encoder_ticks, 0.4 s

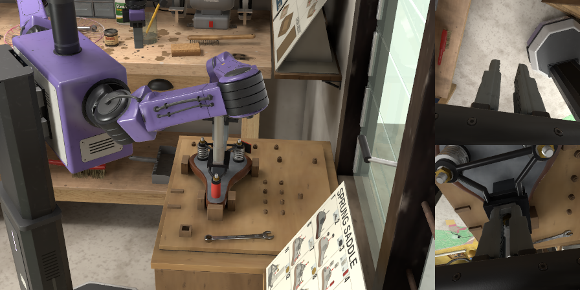R joints 122 49 57 125 75 103 -15, 368 -200 938, -16 -18 -97, 76 -65 0, 12. L joints 151 77 43 118 67 118 -28, 412 347 1036, 0 0 -100, -42 -91 0, 21. Torso joints 723. Base. Camera -404 -1331 1793, 47 70 -53, 83 -56 1
3437,2606,2696,3472,2903,3225,1881,12,3767,2925,2534,3395,2805,3394,1729,21,723,0,0,2048

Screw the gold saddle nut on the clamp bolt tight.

3375,2713,2748,3441,2953,3213,2389,0,3767,2924,2534,3394,2806,3394,1728,21,722,0,0,2048
